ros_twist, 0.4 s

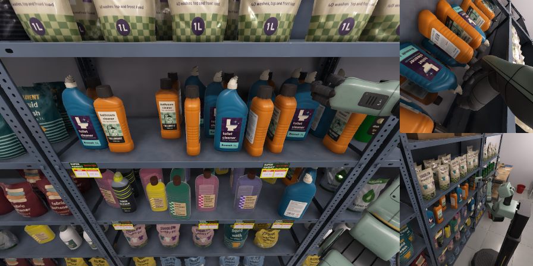R 602 -398 1376, 98 -18 3, 18 98 0, 51, tips 19 21 148, 30 91 150, 8 91 150, -13 48 80. Base. Head 0 31. Camera 120 0 1512, 85 0 -52, 0 -100 0

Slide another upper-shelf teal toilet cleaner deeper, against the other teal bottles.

twist: {linear: {x: 0.033, y: 0.007, z: 0.010}, angular: {x: 0.00, y: -0.01, z: -0.01}}
gripper: {position: 0.050}
thumb: {thumb_x: 0.000, thumb_y: 0.000, thumb_z: 0.000}
index: {index_x: 0.000, index_y: 0.000, index_z: 0.000}
middle: {middle_x: 0.000, middle_y: 0.000, middle_z: 0.000}
ring: {ring_x: 0.000, ring_y: 0.000, ring_z: 0.000}
cmd_vel: {linear: {x: 0.000, y: 0.000}, angular: {z: 0.000}}
head: {pan: 0.00, tilt: 0.00}
